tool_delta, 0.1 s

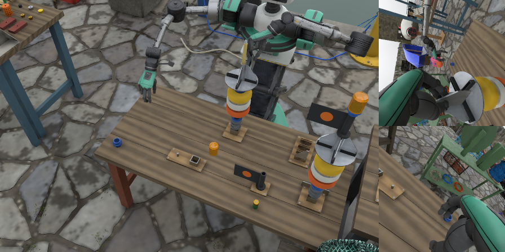R -217 1272 1310, 0 100 0, -36 0 -93, 54, tips 15 12 125, 24 81 125, 6 82 126, -10 40 66, -22 39 59. L 274 1025 1296, -19 83 -53, 93 -1 -36, 0, tips 15 -40 124, 24 -53 125, 6 -54 125, -10 -43 56, -22 -42 51. Base. Camera 1523, -1 76 65, 100 2 0

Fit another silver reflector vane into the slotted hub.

R500500499500500500501t500500500i500500500m500500500r500500499l501500499 L509473511505500506500t501488495i498508497m500506497r500500500l500500500 B500500500
